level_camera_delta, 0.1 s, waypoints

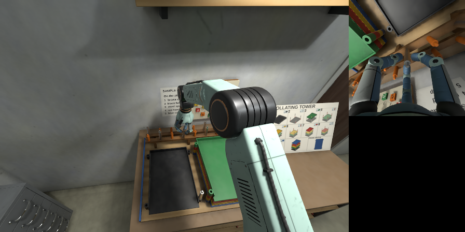R 56 566 536, 0 100 0, -59 0 80, 22, tips 0 -19 146, 16 10 147, -17 10 147. Base. Head -8 40. Camera 710, 0 65 76, 100 0 0

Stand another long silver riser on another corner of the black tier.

R500504500500499500491t500504500i496497500m505497500 B500500500 E497501
